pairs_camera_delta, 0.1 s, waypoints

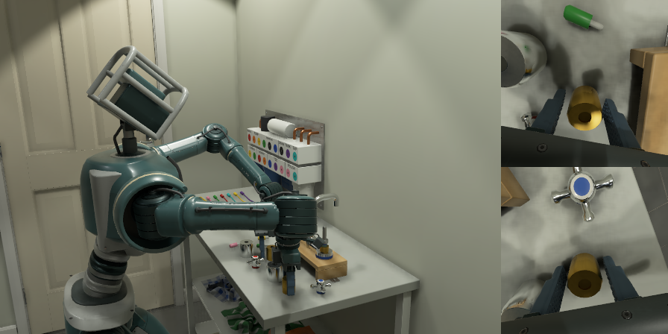R 108 333 1245, 3 97 23, 9 23 -97, 50. L 70 284 1451, 3 97 24, 100 -5 8, 50. Base. Camera 1444, -3 -97 -24

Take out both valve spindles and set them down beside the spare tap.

R: position x=-1 y=-57 z=-12 rotation rx=+0.2 ry=-0.2 rz=-0.1 grip=-24 | L: position x=-1 y=-57 z=-14 rotation rx=+0.0 ry=-0.2 rz=-0.1 grip=-25 | base forward=+0 left=+1 turn_left=+0.0
